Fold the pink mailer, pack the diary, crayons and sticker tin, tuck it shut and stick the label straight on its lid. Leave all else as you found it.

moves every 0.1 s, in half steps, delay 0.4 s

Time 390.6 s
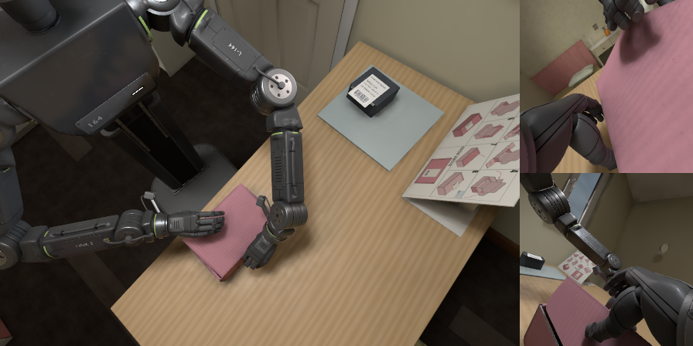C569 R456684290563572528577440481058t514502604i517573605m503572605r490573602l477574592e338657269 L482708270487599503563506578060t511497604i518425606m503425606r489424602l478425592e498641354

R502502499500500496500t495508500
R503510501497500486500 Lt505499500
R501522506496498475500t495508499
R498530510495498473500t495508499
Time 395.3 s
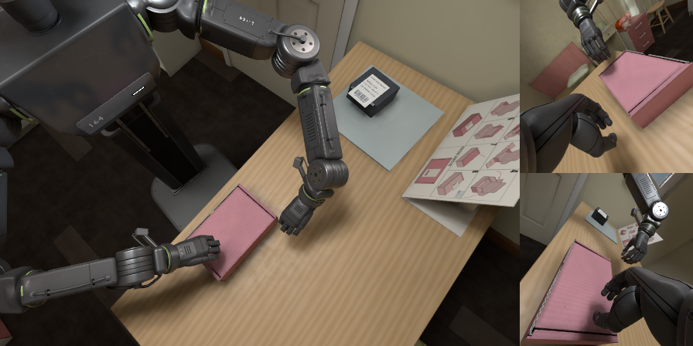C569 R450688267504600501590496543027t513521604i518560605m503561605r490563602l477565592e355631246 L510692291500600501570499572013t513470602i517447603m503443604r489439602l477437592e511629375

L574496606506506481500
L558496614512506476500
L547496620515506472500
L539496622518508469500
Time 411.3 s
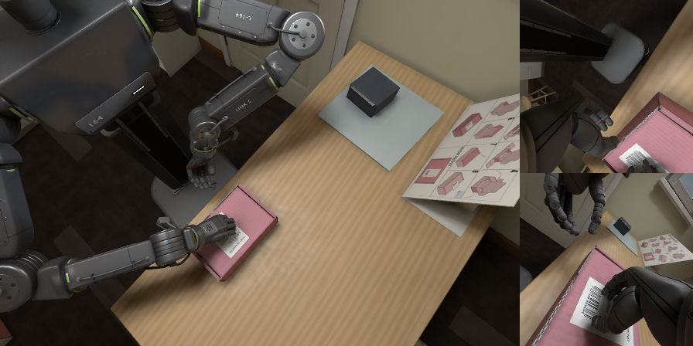C569 R457699283502600498580500560034t512516605i518562605m503563605r490563602l477565592e369638250 L451690313518561423565434463016t513475604i518446605m504446606r489446602l477444592e514618373

hold
hold
hold
hold
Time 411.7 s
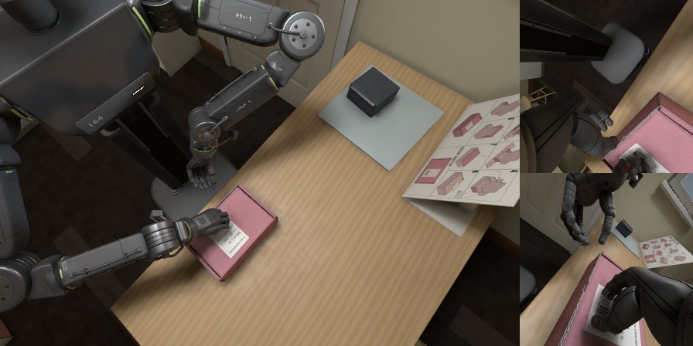C569 R452699287502600498580500560034t513516605i517563605m503563605r490563602l477565592e366639250 L451689313519561423565434463016t513475604i518446605m504446606r489446602l477444592e514618373

Rt500501500m500500501
hold
Ri500500501 L497500499
hold
Rt499502500
hold
Ri500501500
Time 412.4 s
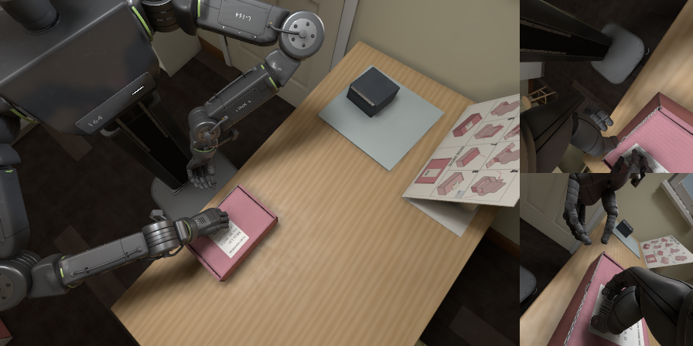C569 R452700288502600498580500560035t513515604i518562605m503562605r490563602l477565592e366639250 L451689313519561423565434463016t513475604i518446605m504446606r489446602l477444592e514618373

R498508501m500501500
R498494501t500503500
R498478501e503484492
R497456499t500502500i501501500
R488442495t500499500 L499498503
R464444478i500499500
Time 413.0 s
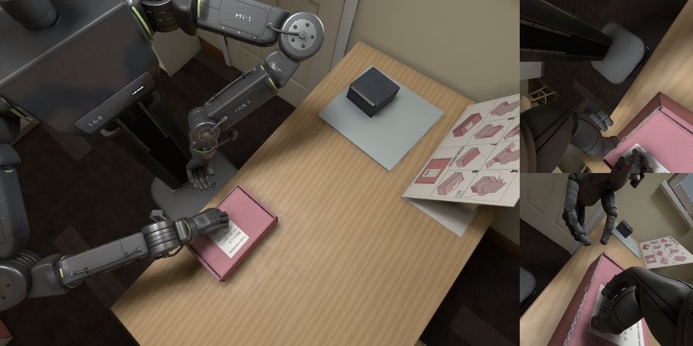C569 R452700288502600499580499560034t513515605i517562605m503562605r490563602l477565592e365639250 L451690313519561423565434463016t513475604i518446605m504446606r489446602l477444592e514619372

R440454461i500499500
R418468443
R406476433
R399480428
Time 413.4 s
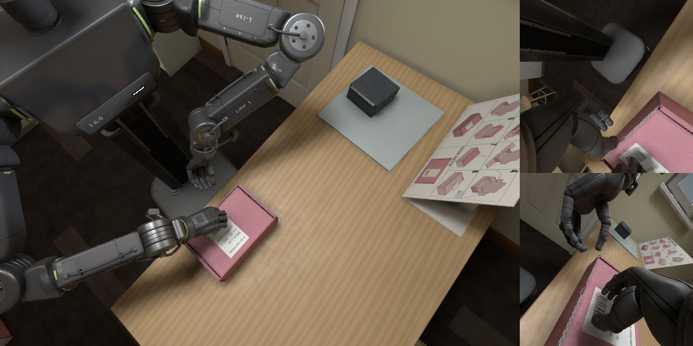C569 R451694287502600498580500560033t513518605i518563605m503563605r490563602l477565592e365635248 L451690313519561423565434463016t513475604i518446605m504446606r489446602l477444592e514619372

R397480429
R397480429
R403482432
R434488453
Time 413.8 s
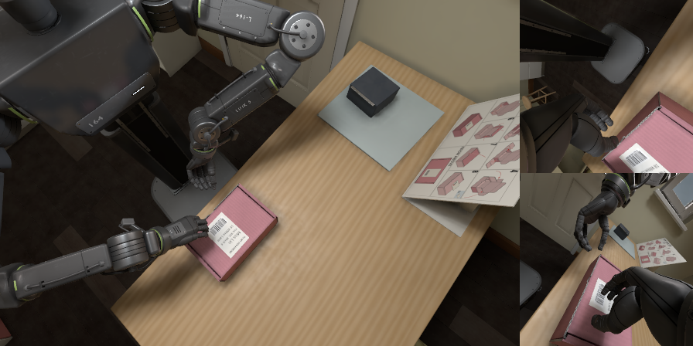C569 R439687278502600498580499560034t512516605i518562605m503563605r490563602l477565592e350629246 L451690313518561423565434463016t513475604i518446605m504446606r489446602l477444592e514618372

R466494477
hold
hold
hold
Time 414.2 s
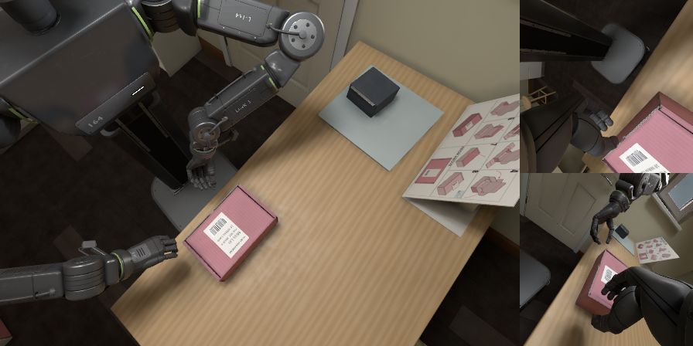C569 R423684267502600498580499560034t512516605i518562605m503563605r490563602l477565592e331620249 L451689313518561423565434463016t513475604i518446605m504446606r489446602l477444592e514618372

hold
hold
hold
R500500504
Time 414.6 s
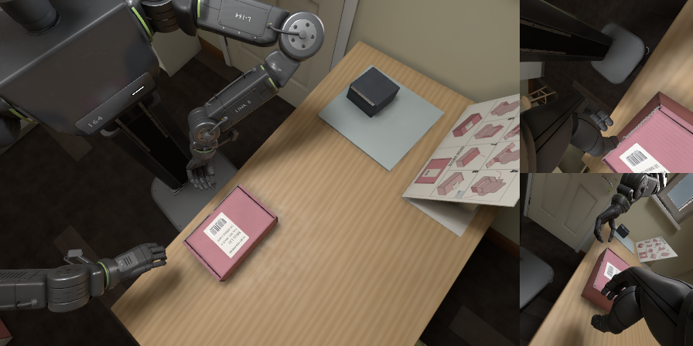C569 R417683262502600498580499560034t512516605i518562605m503563605r490563602l477565592e328619251 L451690313519561423565434463016t513475604i518446605m504446606r489446602l477444592e514618372

hold
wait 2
R501498502 L527480518t500504501i500497500m500497500r500496500l500496500
L554460531t500509501i500491500m500491500r500491500l500491500
L573446542t500514500i500486500m500486500r500490500l500487500
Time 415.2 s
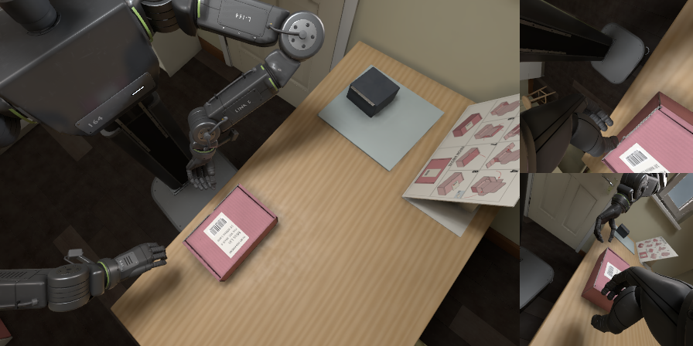C569 R417683262502600498580500560034t512516605i518562605m503563605r490563602l477565592e328619251 L451690313519561423565434463016t513475604i518446605m504446606r489446602l477444592e514618372

R500498504 L571448543r500489500l500489500
L549464531
L523482515
hold
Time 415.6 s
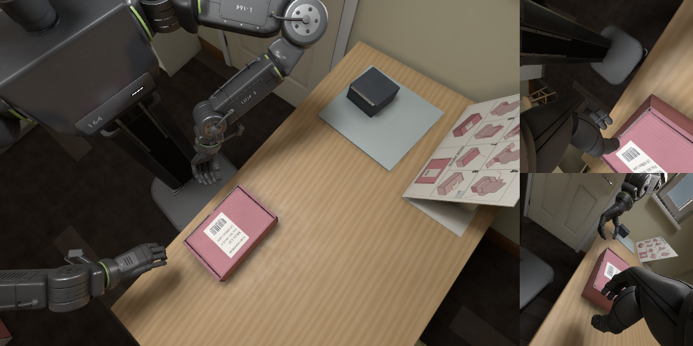C569 R417683262502600498580500560034t512516605i518562605m503563605r490563602l477565592e328619251 L455687315519561423565434463022t513478605i518443605m504443606r489443602l477441592e516614378

L500498500
hold
hold
hold
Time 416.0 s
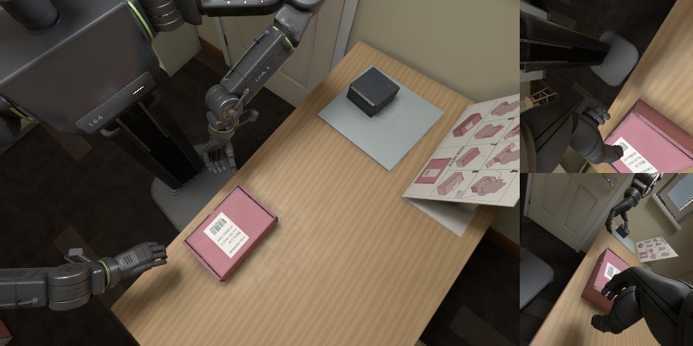C569 R417683263502600498580500560034t512516605i518562605m503563605r490563602l477565592e328619251 L465680321518561423565434463044t513489604i518432605m504432606r489432602l477430592e517605391

hold
L499498503
hold
hold
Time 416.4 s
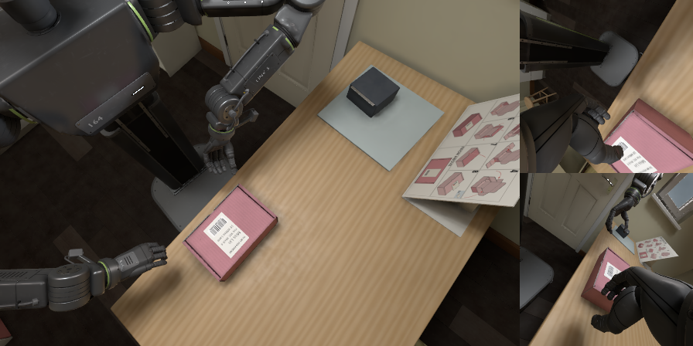C569 R417683262502600498580500560034t512516605i518562605m503563605r490563602l477565592e328619251 L465680320519561423565434463045t513489604i518432605m504432606r489432602l477430592e517605391

hold
hold
L499500503
hold
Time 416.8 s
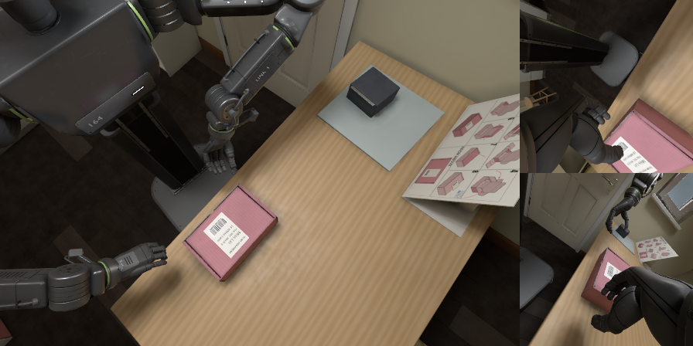C569 R417683262502600498580500560034t512516605i518562605m503563605r490563602l477565592e328619251 L465679320519561423565434463045t513489604i518432605m504432606r489432602l477430592e517605391

hold
hold
hold
hold
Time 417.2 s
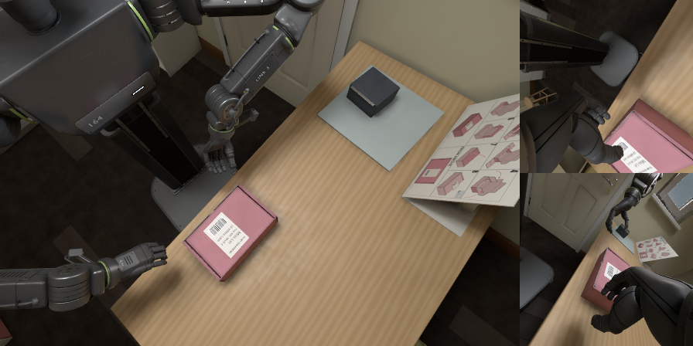C569 R417683262502600498580500560034t512516605i518562605m503563605r490563602l477565592e328619251 L465679321519561423565434463045t513489604i518432605m504432606r489432602l477430592e517605391

done
